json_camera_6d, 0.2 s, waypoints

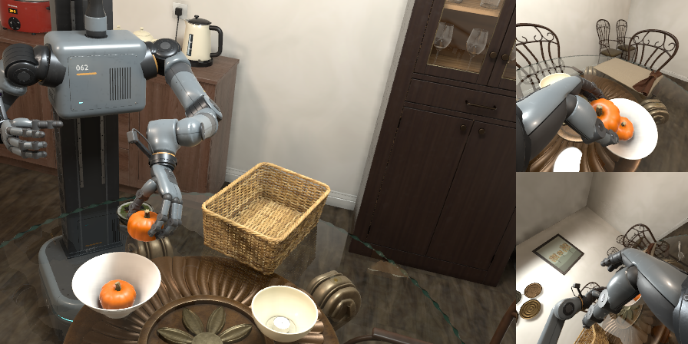R -495 -95 1194, 100 0 3, 3 38 -92, 96, tips 17 -13 122, 29 106 124, 6 107 125, -18 107 121. L -254 114 1134, -50 86 -5, -75 -41 53, 69, tips 18 -2 124, 27 -86 125, 6 -90 125, -16 -84 121. Camera 866, 12 -87 -48
{"right": {"position": [-0.495, -0.095, 1.194], "rotation": [0.009, -0.924, -0.382, 0.027, 0.382, -0.924], "gripper": 0.096, "thumb": [0.017, -0.013, 0.122], "index": [0.029, 0.106, 0.124], "middle": [0.006, 0.107, 0.125], "ring": [-0.018, 0.107, 0.121]}, "left": {"position": [-0.254, 0.114, 1.134], "rotation": [-0.433, -0.306, -0.848, -0.747, -0.405, 0.528], "gripper": 0.069, "thumb": [0.018, -0.002, 0.124], "index": [0.027, -0.086, 0.125], "middle": [0.006, -0.090, 0.125], "ring": [-0.016, -0.084, 0.121]}}

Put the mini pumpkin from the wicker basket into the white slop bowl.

{"right": {"position": [-0.494, -0.095, 1.195], "rotation": [0.009, -0.924, -0.382, 0.028, 0.382, -0.924], "gripper": 0.096, "thumb": [0.017, -0.013, 0.122], "index": [0.029, 0.106, 0.124], "middle": [0.006, 0.107, 0.125], "ring": [-0.018, 0.107, 0.121]}, "left": {"position": [-0.304, 0.163, 1.116], "rotation": [-0.437, -0.328, -0.837, -0.733, -0.409, 0.543], "gripper": 0.055, "thumb": [0.018, -0.021, 0.124], "index": [0.026, -0.074, 0.124], "middle": [0.006, -0.086, 0.124], "ring": [-0.016, -0.080, 0.121]}}
